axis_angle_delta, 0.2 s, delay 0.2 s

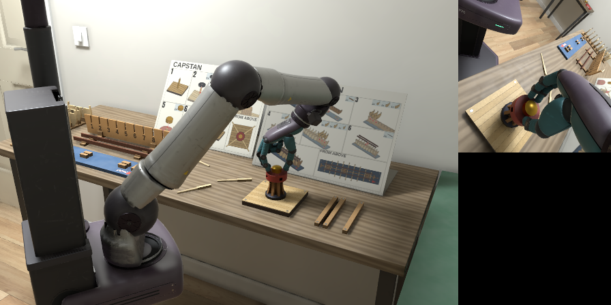R 486 102 906, 0 1 -100, -85 53 0, 33, tips 15 23 124, 24 70 126, 6 71 125, -10 40 66, -21 39 60. Base. Camera -116 -873 1439, 39 83 -40, 90 -43 -1

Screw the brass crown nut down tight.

position: 0.0 0.0 0.0; rotation: -0.21 0.08 0.97 1.6; gripper: 3.0; thumb: 0.0 0.3 0.0; index: 0.0 -0.3 0.0; middle: 0.0 -0.2 0.0; ring: 0.0 0.0 0.0; little: 0.1 0.0 -0.1
base: 0.0 0.0 0.0
